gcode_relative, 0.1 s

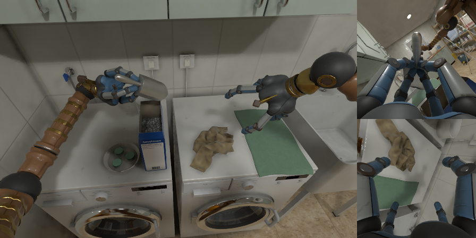R 623 -329 271, 54 24 -81, 81 -42 42, 176, tips 0 -98 179, 98 0 179, 0 98 179, -98 0 179. L 669 81 360, -46 -82 34, -86 51 4, 5, tips 0 17 177, 19 -1 177, 2 -8 178, -9 2 178. Camera 119 -10 712, 72 -7 -69, -9 -100 0

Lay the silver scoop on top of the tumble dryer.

T1 G91 G1 X-0.1 Y-0.1 Z0.0 A0.0 B0.0 C0.0 S176.2
T2 G91 G1 X10.8 Y-14.6 Z0.6 A3.7 B-2.1 C0.6 S0.0
